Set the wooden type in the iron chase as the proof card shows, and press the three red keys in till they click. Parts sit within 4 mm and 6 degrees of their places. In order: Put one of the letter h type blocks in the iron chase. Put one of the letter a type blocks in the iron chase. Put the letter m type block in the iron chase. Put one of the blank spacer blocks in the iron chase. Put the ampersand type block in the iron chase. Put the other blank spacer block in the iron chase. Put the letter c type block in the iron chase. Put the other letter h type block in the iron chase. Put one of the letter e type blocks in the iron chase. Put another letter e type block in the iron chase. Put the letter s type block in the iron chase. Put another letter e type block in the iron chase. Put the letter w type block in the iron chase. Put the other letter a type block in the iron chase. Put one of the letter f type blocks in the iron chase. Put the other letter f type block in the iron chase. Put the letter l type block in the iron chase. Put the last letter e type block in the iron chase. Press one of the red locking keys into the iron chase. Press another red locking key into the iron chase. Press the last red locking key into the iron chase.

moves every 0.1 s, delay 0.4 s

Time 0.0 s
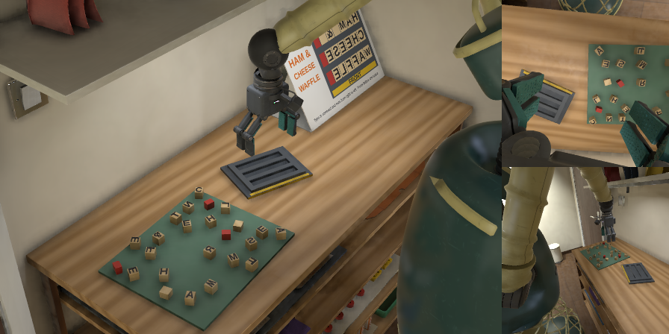C536 R508727584500600500424500435112e611607596

hold
R500502500
R500506500e500507500
R500513499e501514500
R500519500e500520500
R500524500e499521500
R500526500e498522500
R500524500e498522500
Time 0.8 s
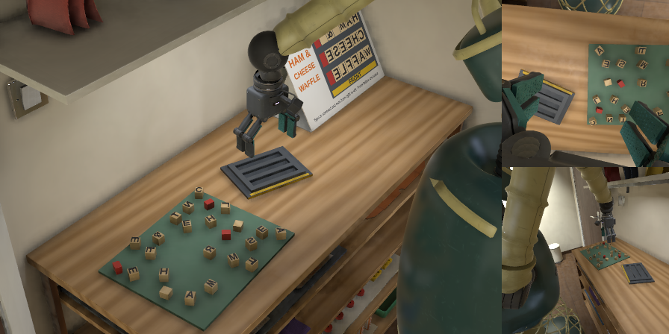C536 R508729584500600500424500435112e611608597

R500521500e500521500
R500520500e500520500
R500519499e500520500
R500519500e500520500
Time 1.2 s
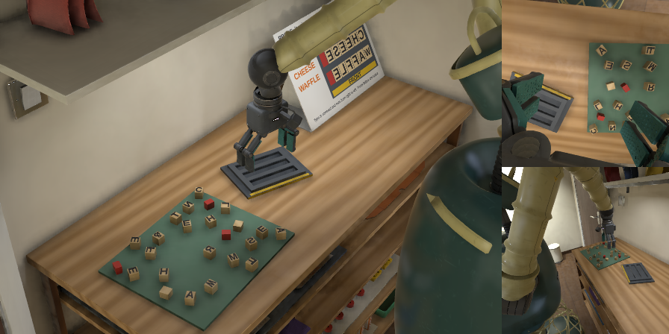C536 R508739584500600500424500435112e610617597

R500519500e500520500
R500519500e500520500
R500520500e500520500
R500520500e500520500
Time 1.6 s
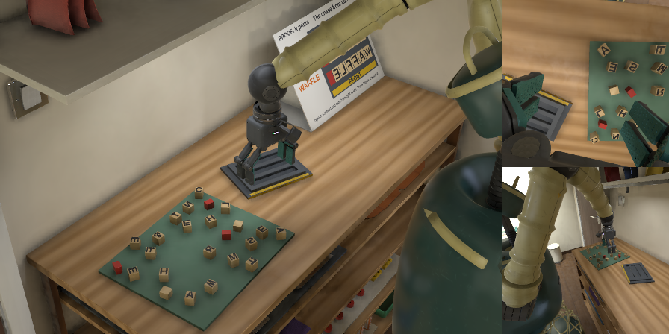C536 R508748583500600500424500435112e610626597

R500520499e500520500
R500518499e501520500
R500515500e503520500
R500508500e503514500
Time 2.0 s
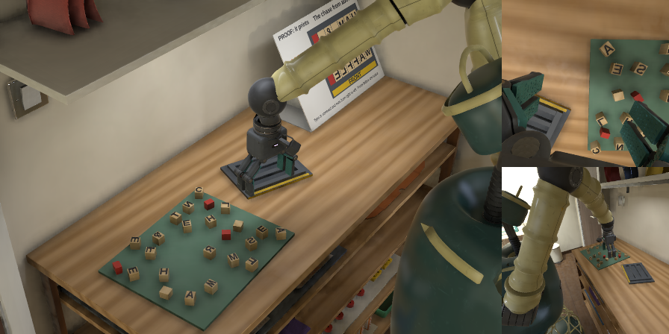C536 R508757584500600500424500435112e610634597

R500502500
hold
hold
hold
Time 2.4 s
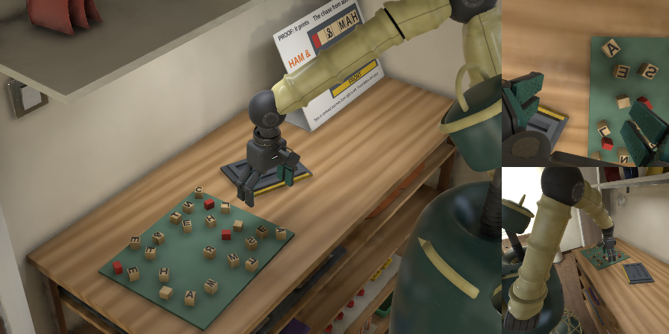C536 R508764584500600500424500435112e611643597

hold
B499500503
B495500515
B490500532
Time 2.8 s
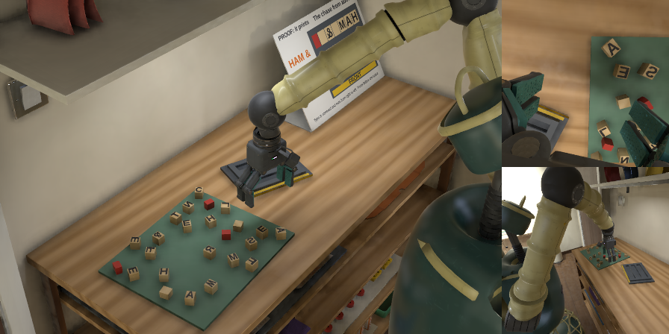C536 R508764584500600500424500435112e611644597

R499500497 B486499548
B483499560
B480499565
B480499565
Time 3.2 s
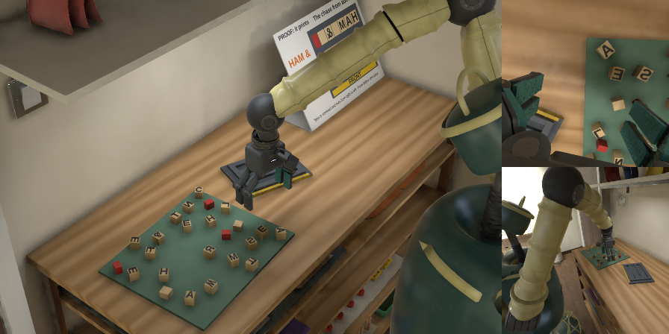C536 R507764579500600500426500433112e610644596

B481499561
B484499551
B489500536
B494500518
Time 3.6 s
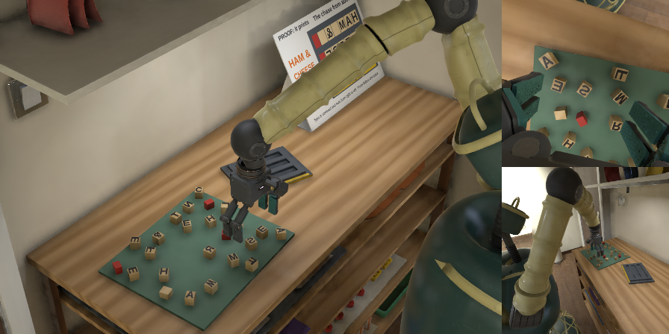C536 R499764551500600500439500421112e598644587

R500500502
R501500502
hold
hold
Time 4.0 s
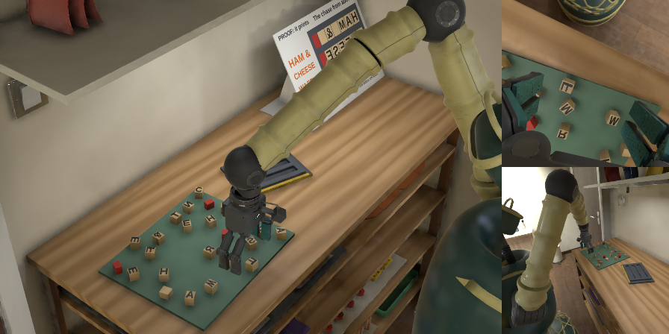C536 R497764530500600500450500413112e590644577

hold
R498497502499496498460
R495494506498491496460
R491493513497483493460
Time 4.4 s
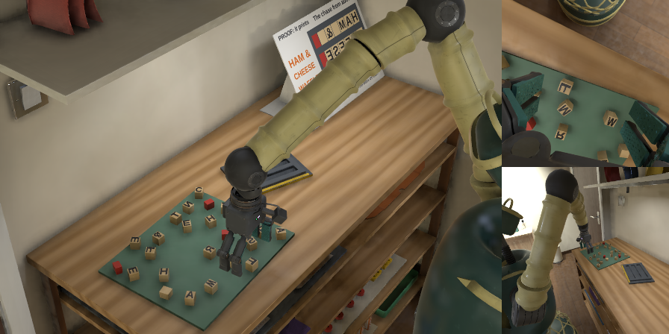C536 R497764530500600500450500413112e590644577

R488493522496475489460
R485496534496468485460
R483500546498464482469e465541535
R480503556501463481500e463541525
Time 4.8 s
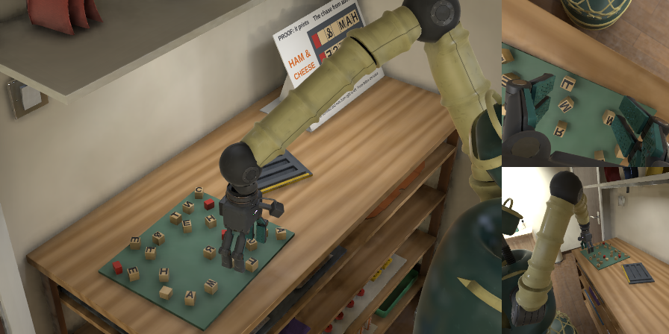C536 R496762532504600498459500409078e588646581

R477504562503464482500e465537514
R475506561504468485500e469530506
R476509555505473488500e473525500
R482509540505481492500e480518497
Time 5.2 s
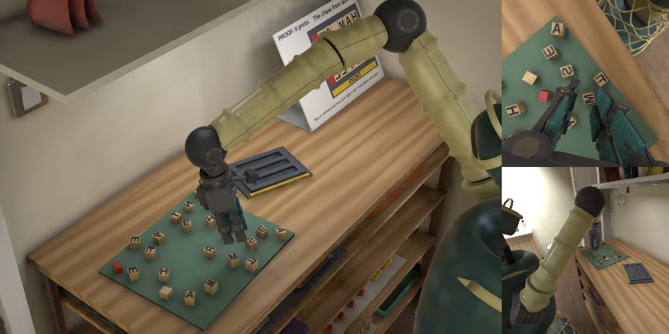C536 R491761545524597500499500400026e577660596

R489507523504488495500e488511497
R495503511503494498500
hold
hold
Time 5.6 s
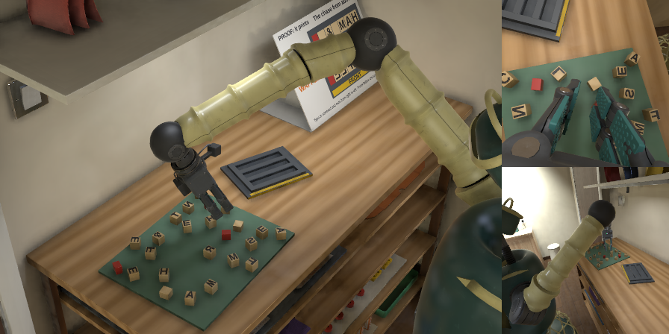C536 R479764573542589521548498412026e564674601

hold
hold
hold
R499500499
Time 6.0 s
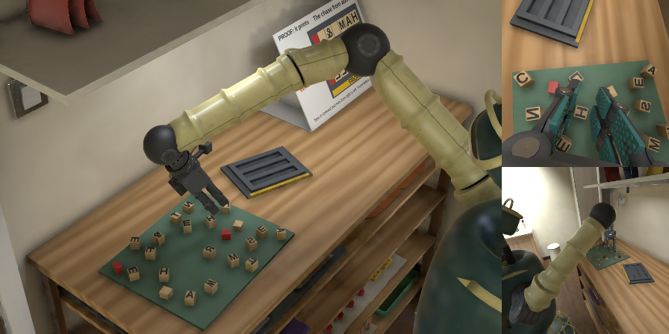C536 R477765577542587526554499416026e561677600

hold
R500500499
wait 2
R501504498500500500504
R501509497
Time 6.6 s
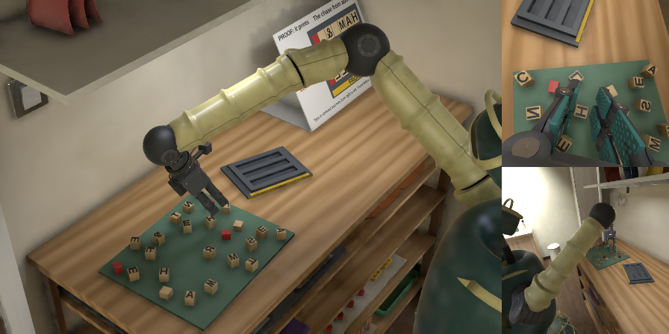C536 R477765577542587527554500416026e560677600

R501513498
R500513499
R500511499
R500508500
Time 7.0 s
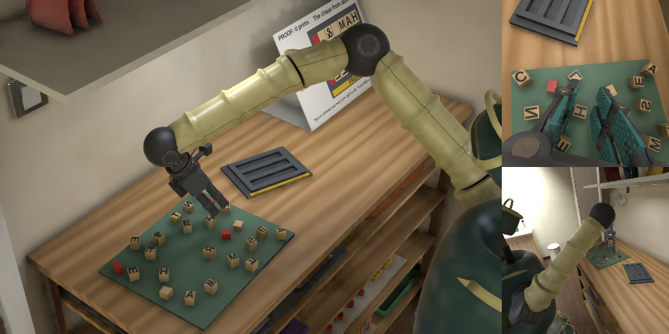C536 R477766576542587527554500416027e560677600

R500504500
hold
hold
R500500500500500500484
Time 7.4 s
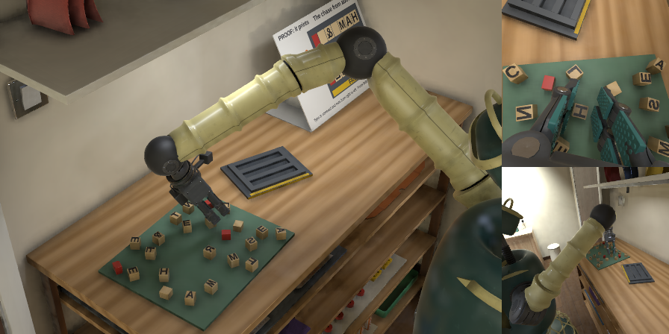C536 R477772576542587527554500416030e559678600

R500500500
hold
hold
R500497500
R500488500500500500492e503497501
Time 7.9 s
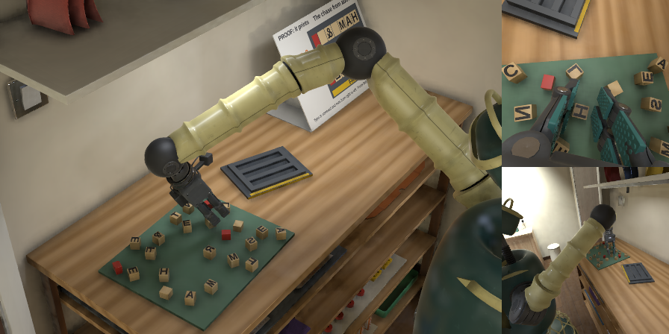C536 R477772576542587527554500416030e559679600

R501478500500501500500e506493500
R506477500500504500500e510490501
R512481500501508500500e512490503
R522487501501515500500
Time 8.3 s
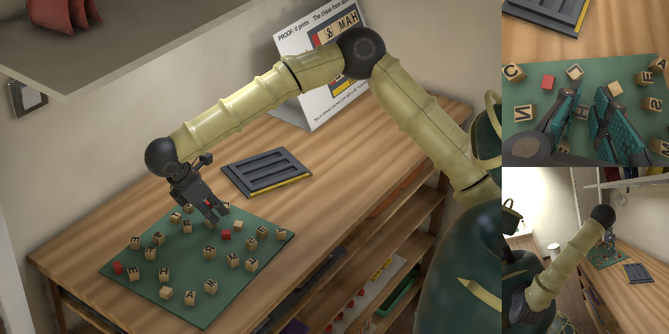C536 R477772576542587527554500416021e559679600

R532491501500522500500
R540493501499531500500
R543493501499537500500e537484522
R543494500499541499500e541484524
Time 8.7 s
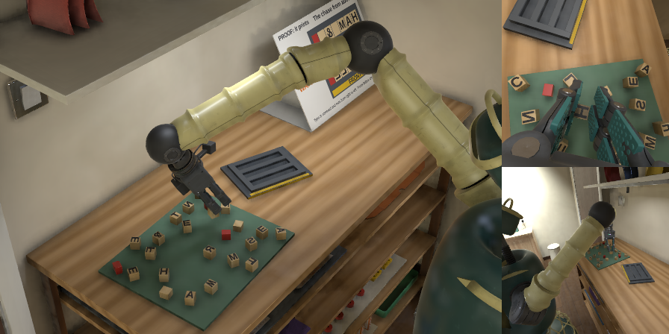C536 R480764576543587525549500413021e563675600

R539495500499543499500e544484522
R533496502499545499500e545485520
R527496505499544500500e546486517
R520497509499544500500e546487515
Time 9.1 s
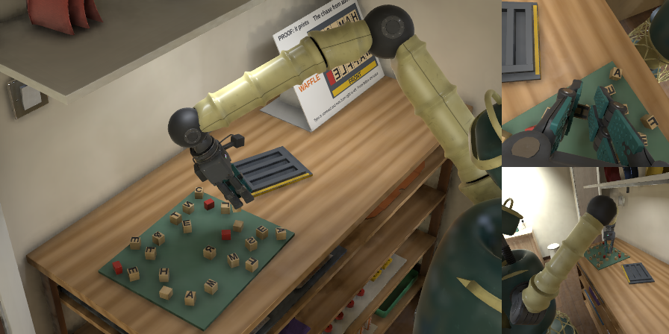C536 R493761576549587508516501401021e576668607

R514498512500544500500e545488512
R509498517500544500500e544489509
R506498523500543500500e544489506
R504497529500543500500e543489504
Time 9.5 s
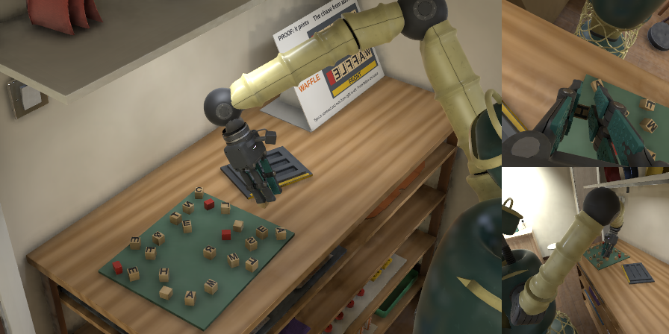C536 R510758577542587474447500415021e595661615

R502498535500543500500e541488500
R501498543500543501500
R501499549500543501500
R503500556501543500500
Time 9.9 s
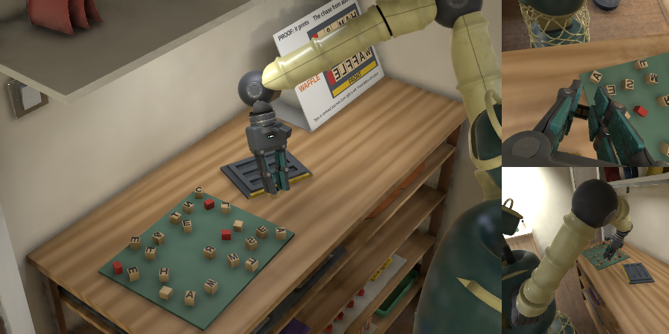C536 R515758585518587453406500465021e613656620

R506502561501542500500e526488487
R508503562501539500500e521489487
R510504559501535500500e513490486
R508504544501526499500e506492488
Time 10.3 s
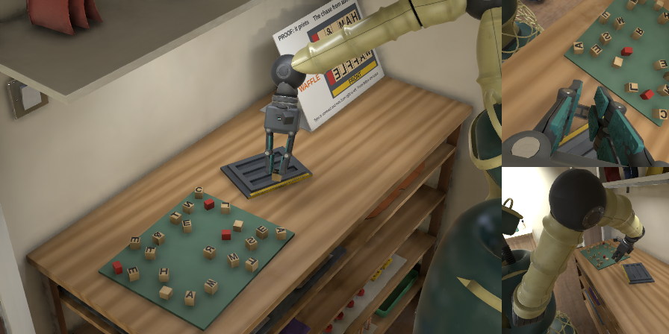C536 R515757600489586450402500521021e630651619

R506503527502516499500
R503502513502507500500
R501501504501502500500
R500500499
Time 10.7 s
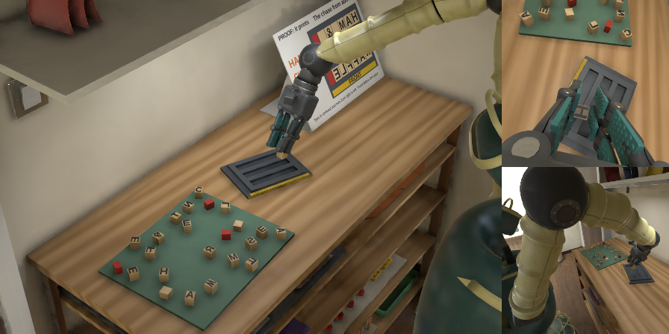C536 R518758629461586467436501577021e639647614

hold
hold
hold
R497501503
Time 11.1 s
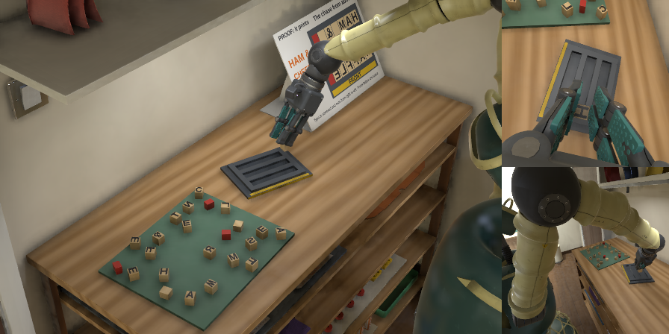C536 R520759637457586474449500586021e640646612

R493502507
R489507513
R488510518
R490511516
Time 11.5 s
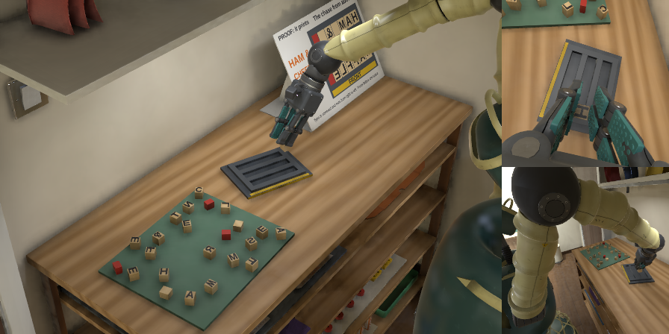C536 R520759637457586474449500586021e640646612

R494509510
R498505504
hold
hold
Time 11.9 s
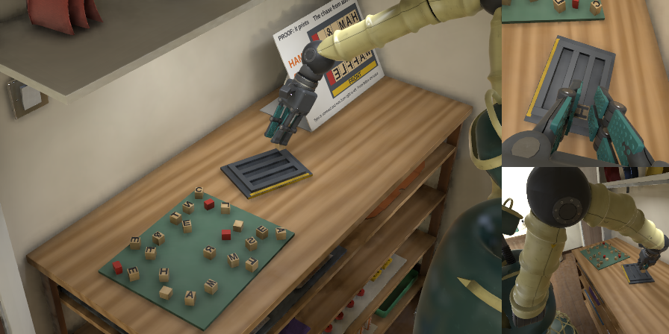C536 R516762642457587474448500586021e635649616

hold
R500506499
R500512500
R500515500
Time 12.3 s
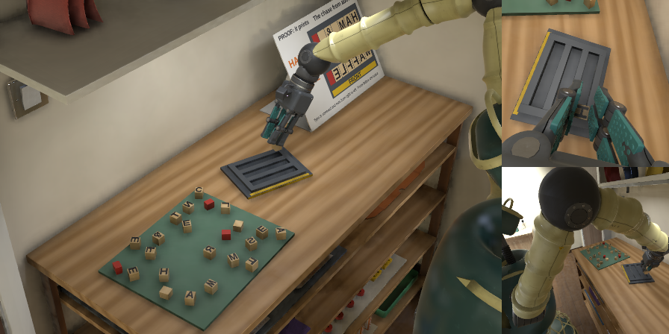C536 R515765645457586474449500586021e633650618

R500513500
R501509500
R503506501
R502504501
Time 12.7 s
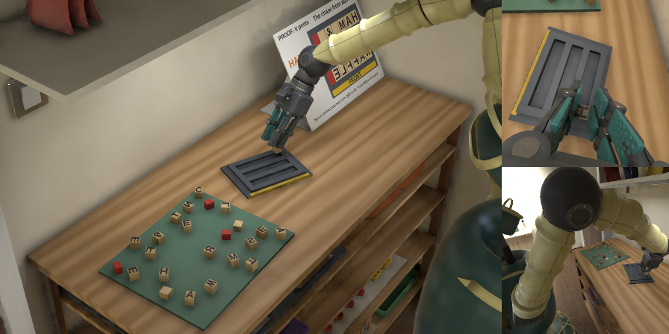C536 R515766644457587474448500586021e632651619

hold
hold
R500500500500500500510
R500500500500500500505
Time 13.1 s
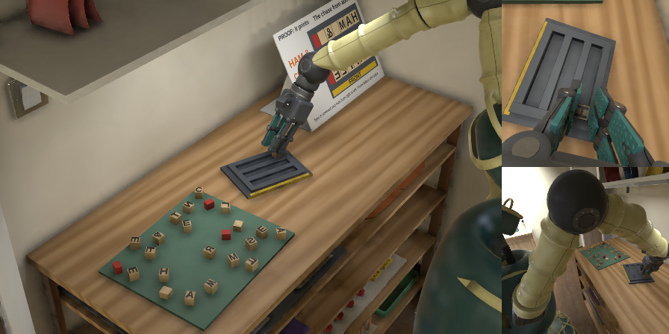C536 R515772645457586474448500586021e631653621

hold
hold
hold
hold
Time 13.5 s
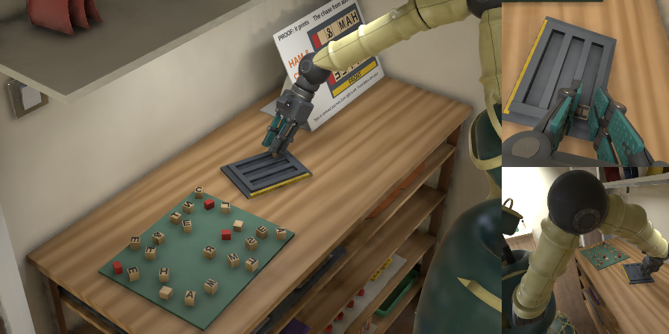C536 R515772645457586474449500586021e631653621

R500494499
R500482499e507495494
R500478496500499500500
R500484492500497500500
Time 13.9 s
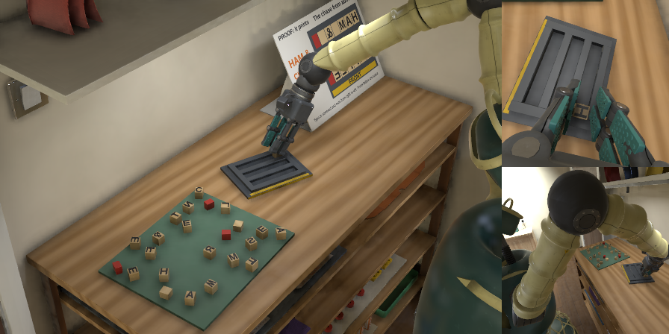C536 R515772645457586474449500586026e631653621

R498491483500494500500
R498493472500490500500
R498493458500485500500
R498494446500480500500e499498498
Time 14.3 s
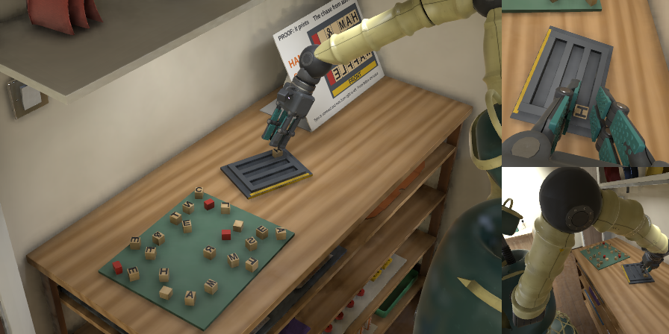C536 R516766645457586474448500586026e634651619

R498496439500477500500e496500500
R499498435500475500500e493501500
R501499433500473500500e489502500
R503500433499472500500e486502500
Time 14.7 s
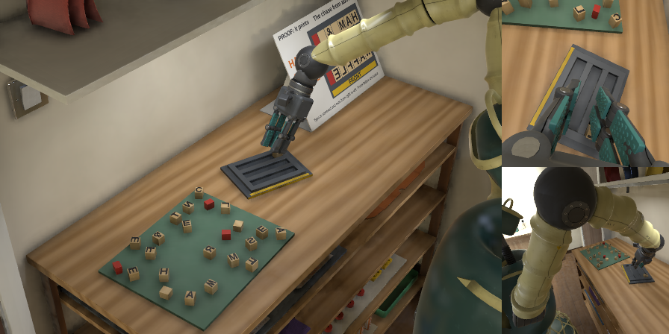C536 R515762630462587467433500575026e634649617

R504500434499471500500e482503500
R505501434499470499500e478504500
R505503437500471499500e475504499
R505506444499472500500e473505498
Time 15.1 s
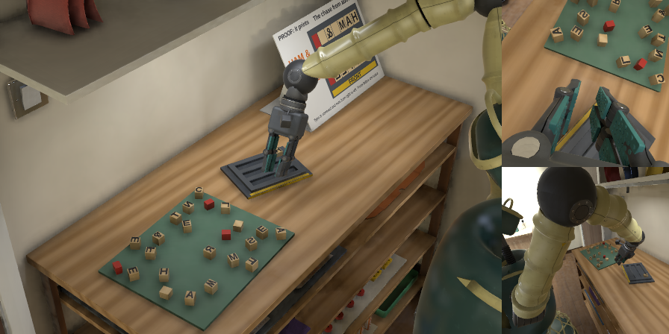C536 R515762602478587456410499544026e631649616

R505507456499477500500e475505498
R503507471499485500500
R502504485499492500500
R501502494499496500500
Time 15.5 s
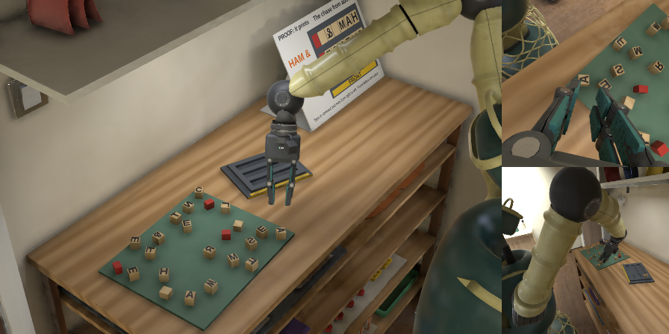C536 R517763575499587451400500503026e622650614

hold
hold
hold
hold
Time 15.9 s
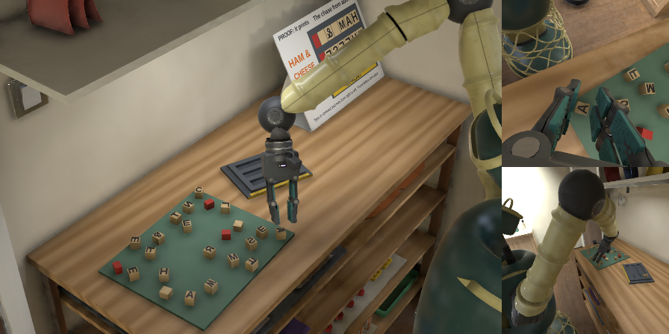C536 R519765564509587451401500483026e614651613

R498505500
R497511500500501500500
R497514500
R499513500
R500510499
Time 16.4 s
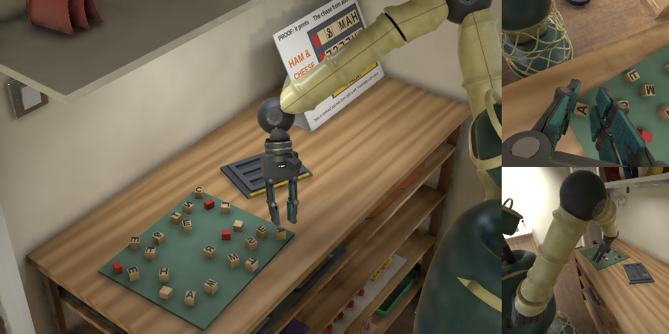C536 R518765564509587451402500482026e614651613

R500507499
R500504500
hold
hold
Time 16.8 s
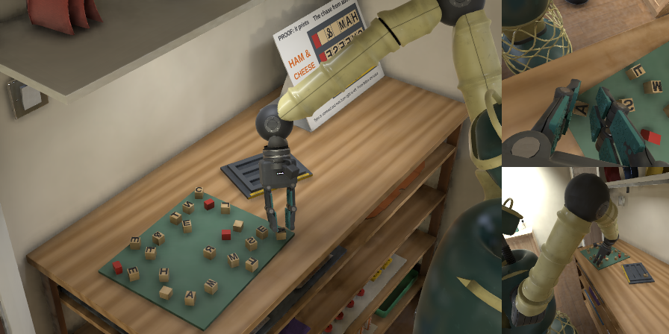C536 R518771564509587451401500483026e610653614

hold
R500500499500500500488
hold
hold
hold
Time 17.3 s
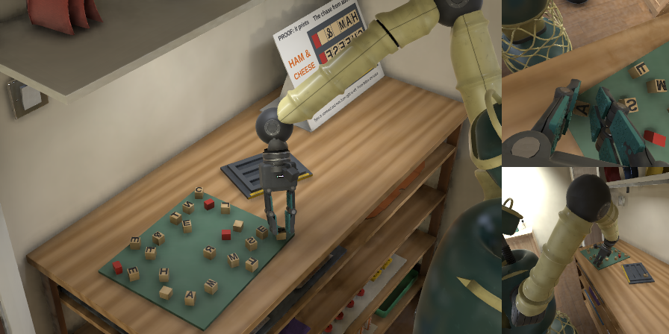C536 R518772564508587451401500483026e609653614

R500493500500500500492
R500482500
R502478501500498500500
R503482504500494500500
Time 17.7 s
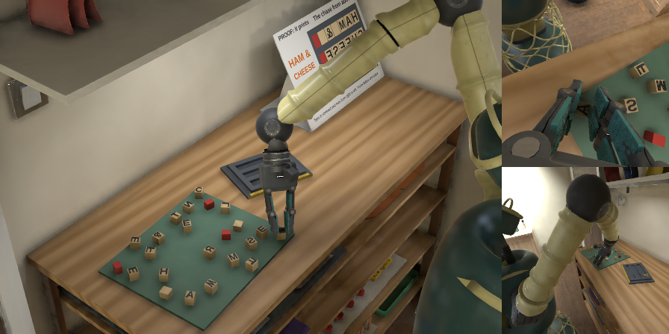C536 R518772564508587451401500483021e609653614

R506488511500488500500e505505509
R510491518500481500500e502510515
R514493529500473499500e498514519
R515495540500464499500e495517521
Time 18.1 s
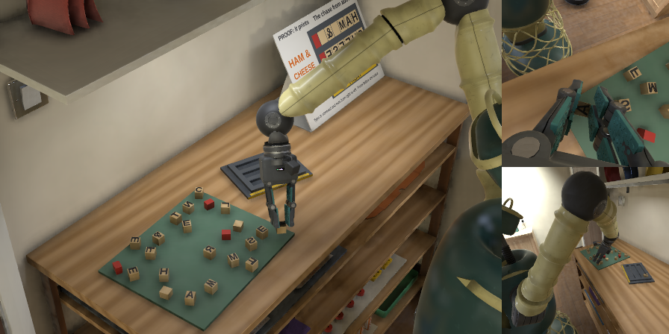C536 R518766564509587451402500482021e613652613

R514497551500458499500e492520521
R511499559501456499500e490520520
R506499565501455499500e489520519
R500500569501455499500e488519517
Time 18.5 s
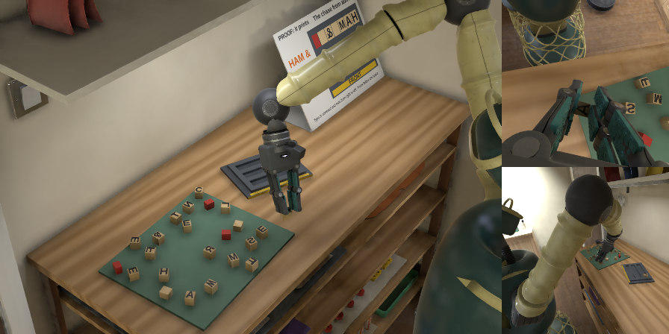C536 R522762572521587455410499456021e614655619

R493501571501455500500e488519515
R487502572502454500500e488519513
R480504570502456500500e487518511
R475506565502459500500e487517510
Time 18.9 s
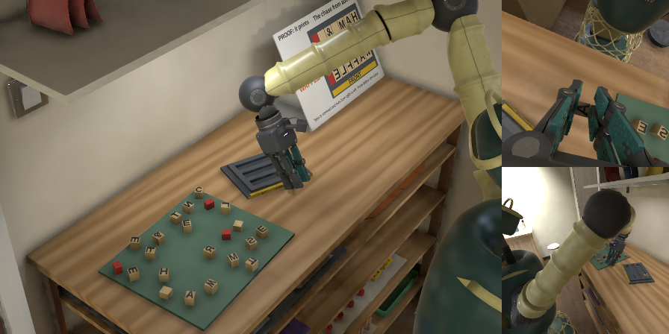C536 R527761597544587476453499412021e611664628

R477507553502466500500e489514508
R483507535502477500500e493509505
R490504518501487501500
R495502506501494501500
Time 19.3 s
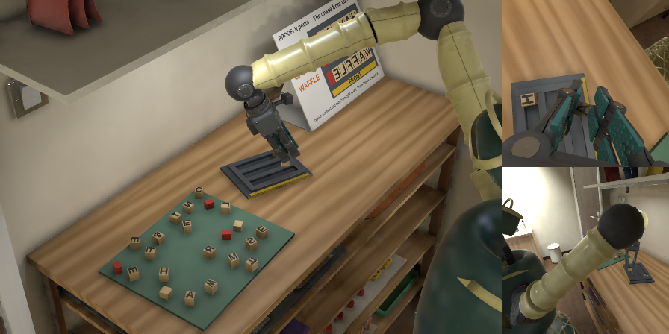C536 R521762627549587507517499401021e607673635

hold
hold
hold
R500507499
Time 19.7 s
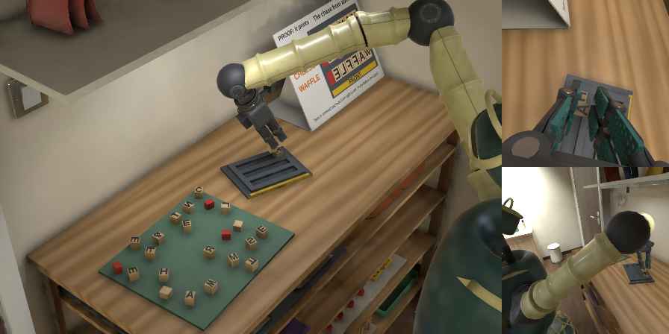C536 R514764644544586525550499414021e603677638

R500513499
R500515500
R500512500
R502509500
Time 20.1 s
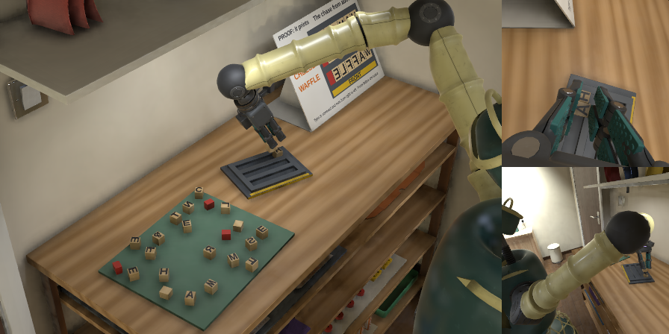C536 R513764644543587526552500414021e603677637

R503506501
R502503501
hold
hold
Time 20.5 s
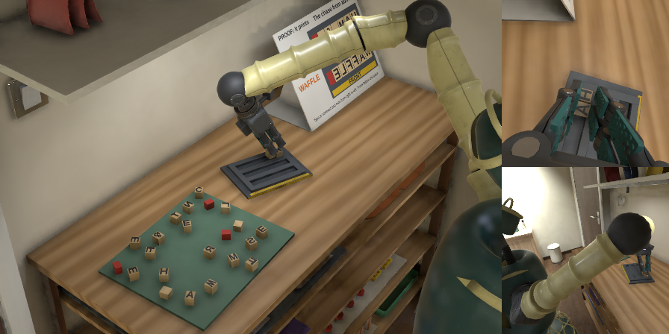C536 R513770644543587526552500414021e602679638

R500500500500500499510
R500500500500500500505e500503502
R501500500500500500500e501503503
R501500500
